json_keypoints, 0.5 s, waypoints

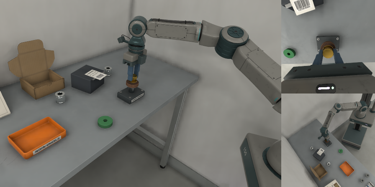R 661 -270 110, -1 0 -100, -36 -93 0, 34. Camera 485 561 575, 13 -83 -54, -97 -23 12
{"arm": {"points": [661.2, -269.5, 230.4, 670.2, -244.2, 110.3, 650.8, -294.8, 110.4]}}

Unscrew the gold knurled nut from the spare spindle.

{"arm": {"points": [661.3, -269.5, 232.8, 663.9, -247.6, 112.7, 657.3, -291.6, 112.8]}}
